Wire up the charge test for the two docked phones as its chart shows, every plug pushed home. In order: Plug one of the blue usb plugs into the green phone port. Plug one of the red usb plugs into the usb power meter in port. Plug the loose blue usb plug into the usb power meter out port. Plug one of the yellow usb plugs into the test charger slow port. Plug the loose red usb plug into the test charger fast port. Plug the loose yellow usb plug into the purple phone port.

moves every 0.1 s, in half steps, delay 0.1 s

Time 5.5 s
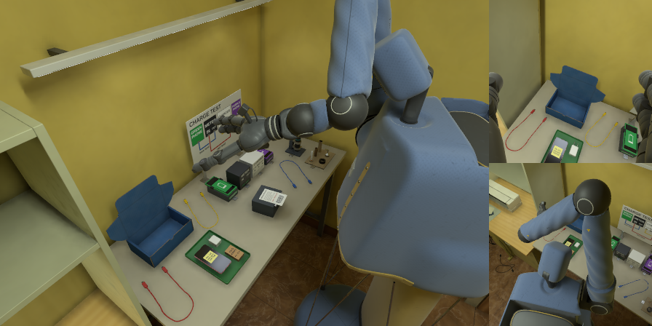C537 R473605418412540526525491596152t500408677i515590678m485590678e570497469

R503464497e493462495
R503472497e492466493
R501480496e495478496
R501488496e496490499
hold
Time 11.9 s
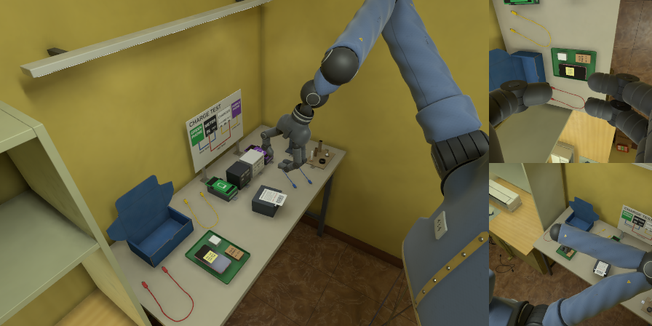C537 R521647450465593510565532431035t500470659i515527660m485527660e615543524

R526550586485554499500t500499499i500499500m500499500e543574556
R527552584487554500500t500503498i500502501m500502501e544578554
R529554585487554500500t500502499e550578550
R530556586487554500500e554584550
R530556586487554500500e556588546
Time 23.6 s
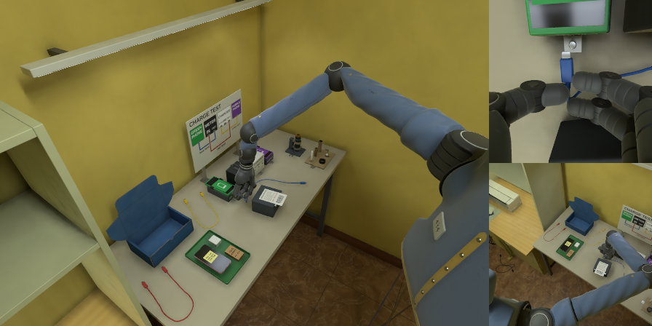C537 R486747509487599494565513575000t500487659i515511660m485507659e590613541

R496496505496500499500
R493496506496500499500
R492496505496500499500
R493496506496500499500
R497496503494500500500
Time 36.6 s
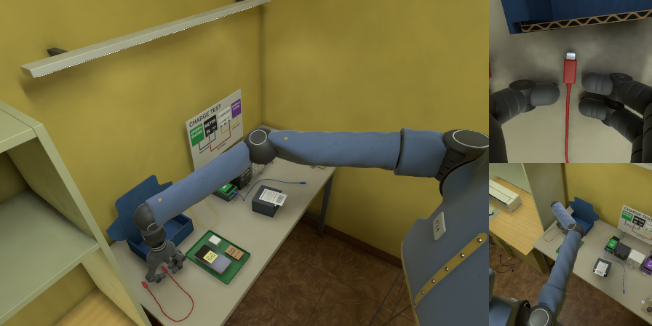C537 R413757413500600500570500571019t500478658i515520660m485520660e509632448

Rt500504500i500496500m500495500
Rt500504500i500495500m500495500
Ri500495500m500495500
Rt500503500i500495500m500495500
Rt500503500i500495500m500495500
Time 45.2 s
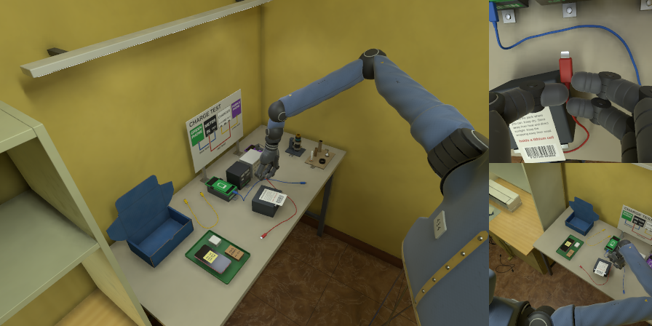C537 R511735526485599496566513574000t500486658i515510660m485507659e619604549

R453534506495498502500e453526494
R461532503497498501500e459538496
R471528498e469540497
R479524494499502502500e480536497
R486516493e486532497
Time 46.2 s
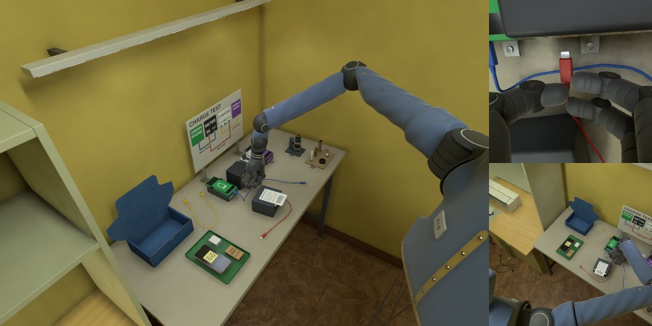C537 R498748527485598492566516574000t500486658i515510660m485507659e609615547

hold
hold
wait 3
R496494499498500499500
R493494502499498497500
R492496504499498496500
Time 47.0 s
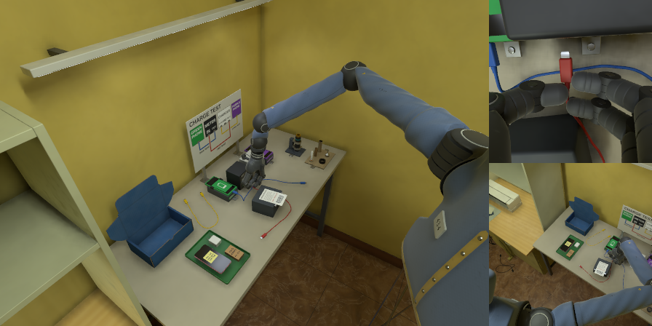C537 R497747527485599491565517574000t500486658i515510660m485507659e607615547

R492496504497498497500
R494496504496500499500
R496496505496500501500
R497494501493500502500
R497494503492500504500
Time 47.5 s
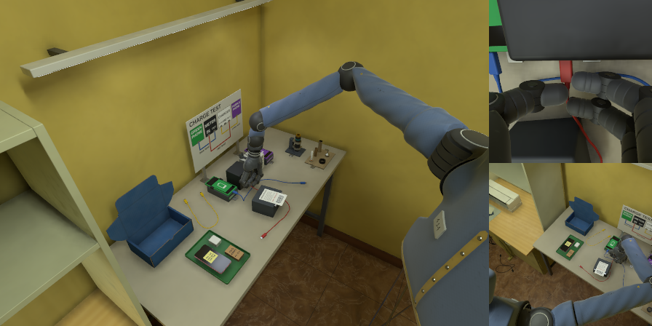C537 R495747528487598486565519574000t500486658i515510660m485507659e605615546

R494496504490500505500
R494496504489500507500
R493496506486500508500
R493496508485500512500
R492496510485502512500
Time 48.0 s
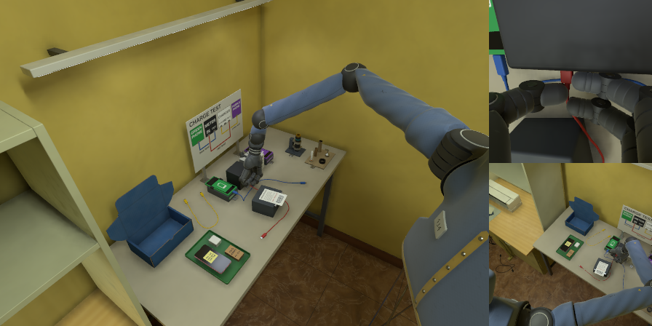C537 R494747529481595475563531571000t500486659i515511661m485506659e610618548

R491496512485502512500
R489496513488500510500
R491496514488500509500
R489494513
hold
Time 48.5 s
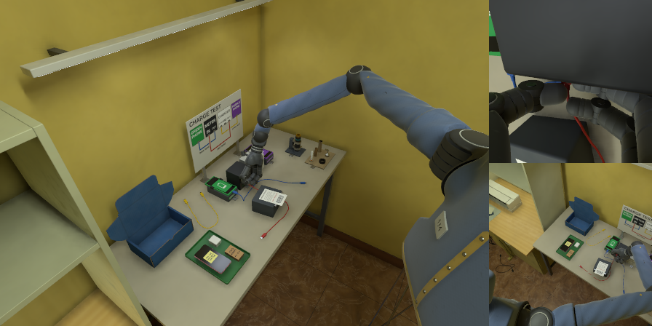C537 R493747530475590465560543567001t500485659i515510660m485506659e614621549

hold
R487494512
R486494516
R483494517
R482494519
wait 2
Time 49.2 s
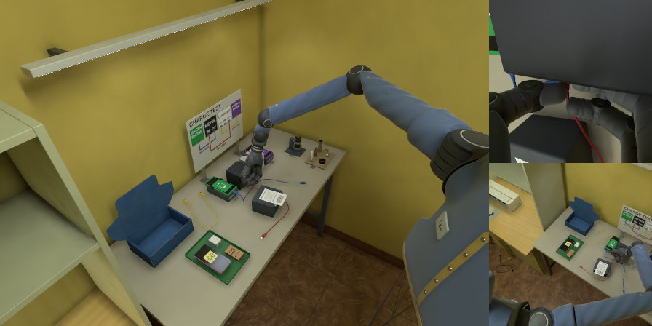C537 R493747530475590464559544568001t500485660i515510660m485506659e614621549

R480494520t500505497
R478492524
R476492525
Ri500497499
R474494525m500499500
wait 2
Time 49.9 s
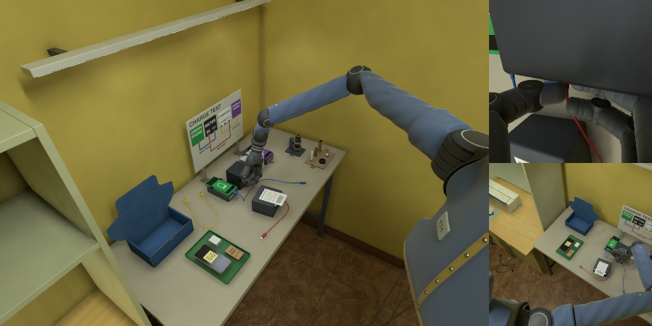C537 R493747530475590464559544568001t500484660i515509660m485506659e613621548

R473494526496508505500
R474494529491508507500
R474494529488506509500
R473494528491506507500
R471492526501508503500
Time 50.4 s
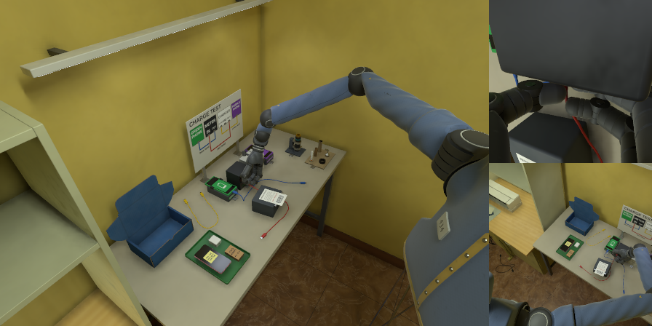C537 R494747531471586457556551565001t500484660i515508659m485505659e616623549

R471492526510508495500
R470492525514506490500
R470492525514506490500
R471492526508508496500i500498499
R473494526499508502500
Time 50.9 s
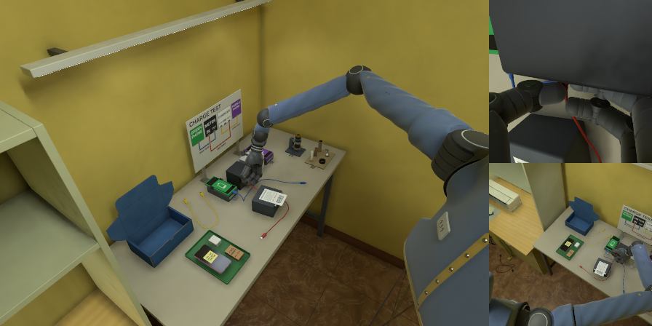C537 R494747531476591465559542569000t500484660i515508660m485505659e613621548

hold
hold
R471492526
hold
R471492526499508502500
R471494526496508505500
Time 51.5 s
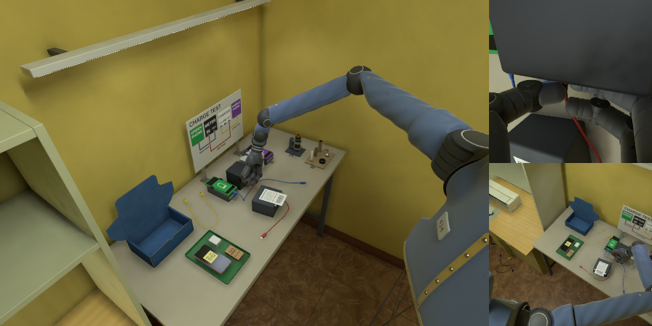C537 R494747531475590464559544568000t500484660i515508659m485505659e614621549

R473494526493506508500
R473494528490506509500
R473494526491508507500
R471492526499508502500t500507496
R470490525510508495500e470484493
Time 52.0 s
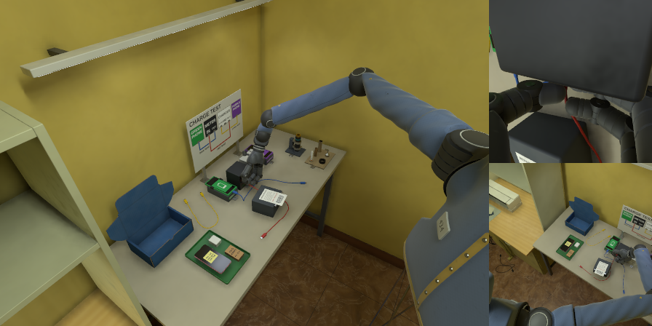C537 R494747531471586458556551565000t500484661i515508659m485505659e616623549

R470490523514508490500e460480494
R470490525514508490500
R471492526508508496500
R473494528499506502500
R473494528497506503500
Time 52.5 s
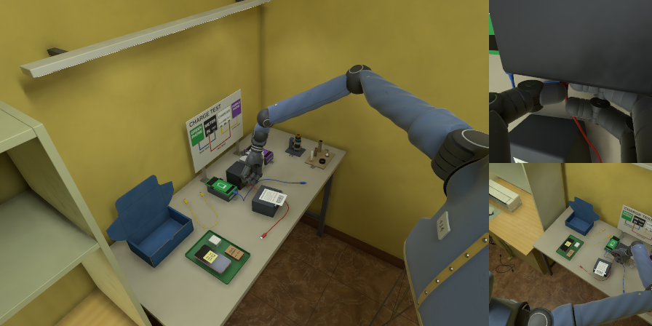C537 R494747531475590464559543569000t500484661i515508659m485505659e613620548

hold
hold
R475494523504508499500
R479494518509508499500
R483496511512508496500
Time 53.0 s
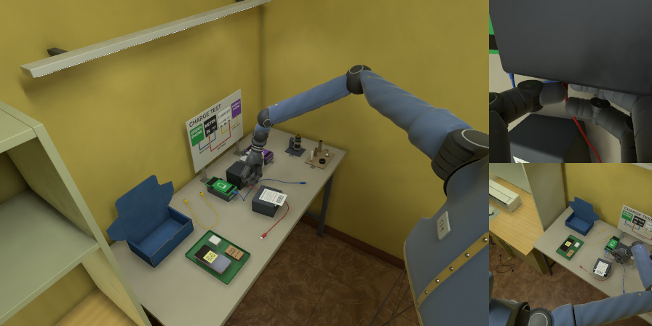C537 R494747531475591466559542569000t500484661i515508659m485505659e613620548

R492496504515508493500
R500498494518506492500
R510500484521504490500
R518500479521504489500
R522496476521502490500
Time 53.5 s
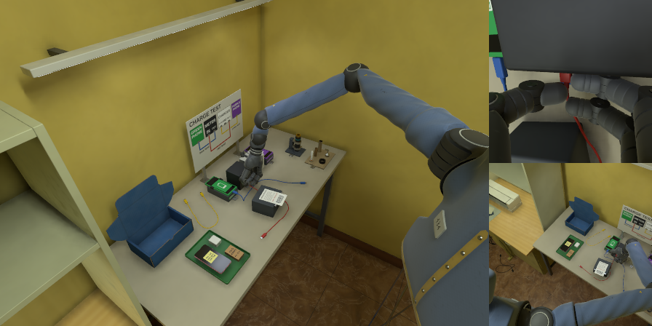C537 R495748529481597483564526573000t500487659i515509660m485505659e611617548

R518494481517500494500
R513496488510500495500m500499500
R507498494506500496500t500501500
R501498496t500501500i500499500
hold
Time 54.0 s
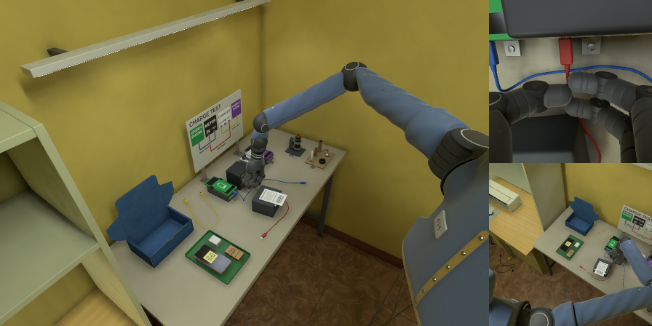C537 R498748527485598492564516575000t500490657i515506659m485505659e608616547

Ri500499500
Rt500501500
Rt500499500i500501500m500501500
Rt500494501i500507501m500507501
Rt500489502i500513501m500514501
R503496497t500489501i500513501m500514501
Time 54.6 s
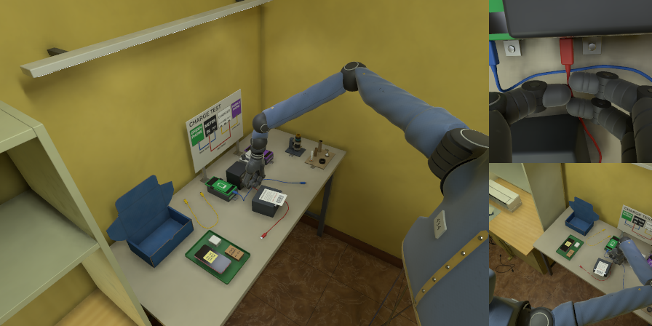C537 R498748527485599492564516575004t500485658i515512660m485511660e608616547

R504496495m500510500
R502494494501500498500
R502492494501500496500i500502500
R502488494503500497500t500501500i500499500m500499500
R504474495503502497500t500494500i500506500m500506500
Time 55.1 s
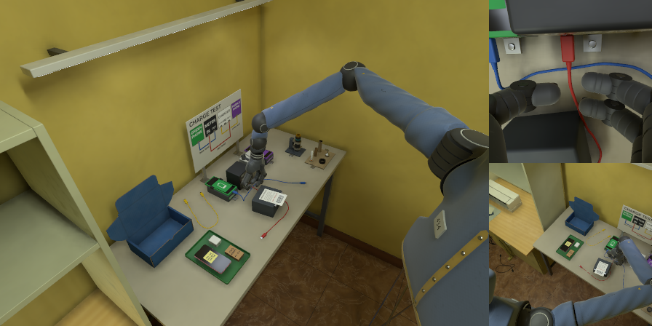C537 R498747526487599493565514575020t500478658i515520660m485521660e607615547

R505456498503504499500
R517442500505516504500e531484507
R532430501510532508500e555482512
R545434504513548511500
R556452505512560515500
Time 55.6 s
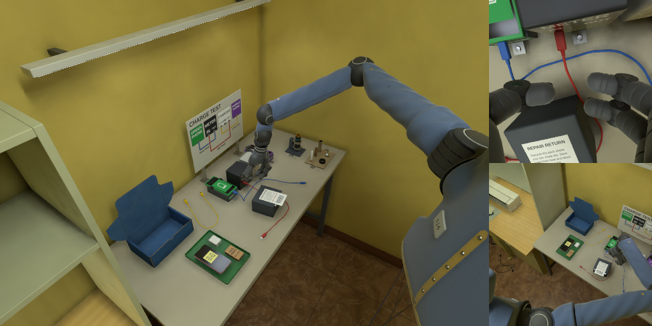C537 R504732527481598504580513559032t500472658i515526660m485526660e619612549

R559468507509566516500
R563478508505568517500
R563486508500568517500
R565492509496568518500
R562496510492568516500e559516502
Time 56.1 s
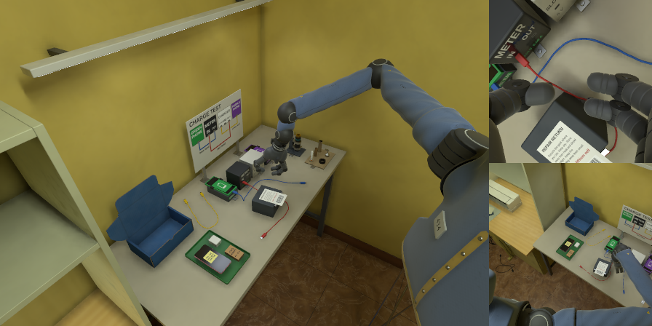C537 R521726530473594521596527500032t500472658i515526660m485526660e640617552

R564500511488568515500e558512500
R562502510484568513500
R562506512481568510500
R564510513480566508500
R561512514479566505500
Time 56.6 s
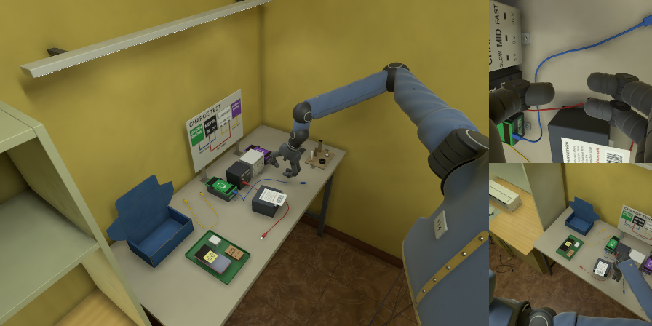C537 R538728534477595523572532438032t500472658i515526660m485526660e656621551

R558516515477566500500
R558522515474566497500
R557530514473564492500
R553538513474562489500
R545550510477554487500
